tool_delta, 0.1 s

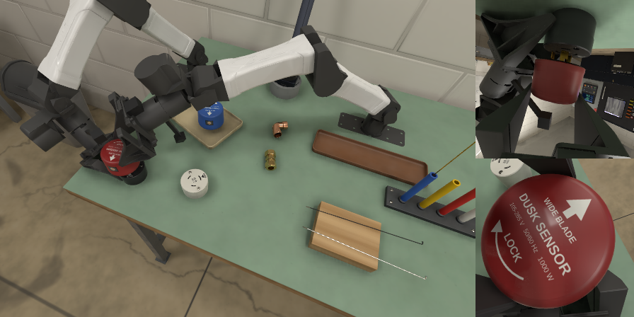R -253 568 358, 55 77 -33, -53 1 -85, 61. L -242 483 352, -85 38 -38, 41 1 -91, 72. Camera 585, 4 82 57, 100 -5 0

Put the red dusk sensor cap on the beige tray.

R500500500500500500496 L500500499500500500495
